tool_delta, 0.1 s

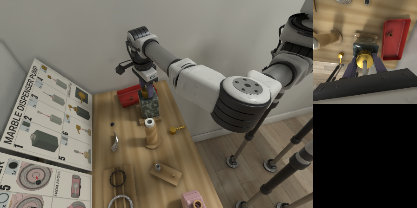R -67 492 528, 1 100 0, -56 0 83, 44. Base. Camera 644, -4 74 68, 100 6 0

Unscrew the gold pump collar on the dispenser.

R500500499501500442490 B500500500
